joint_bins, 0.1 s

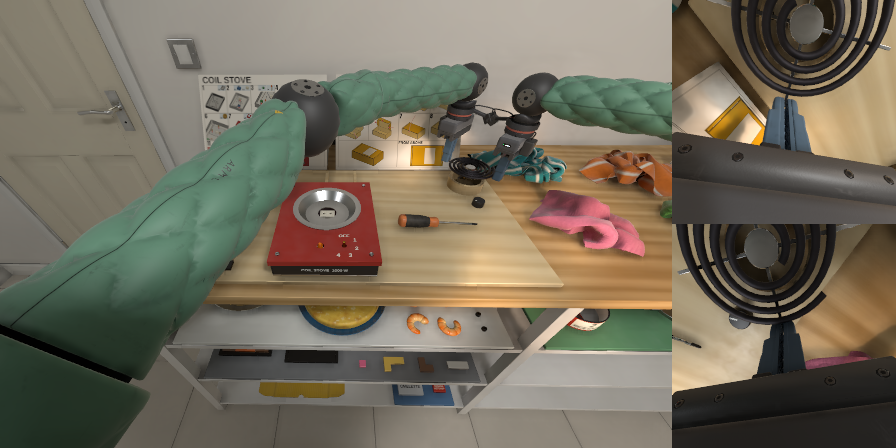R joints 110 60 -112 97 99 -84 -10, 800 -442 84, 0 0 -100, 71 -70 0, 2. L joints 98 -16 -101 40 105 -87 -80, 909 -332 83, 0 0 -100, -71 70 0, 2. Torso joints 588. Base. Camera 150 -7 475, 75 2 -66, 2 -100 -1

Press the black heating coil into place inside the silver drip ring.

133 127 126 128 131 126 129 0 131 130 130 130 129 125 129 0 128 128 128 128
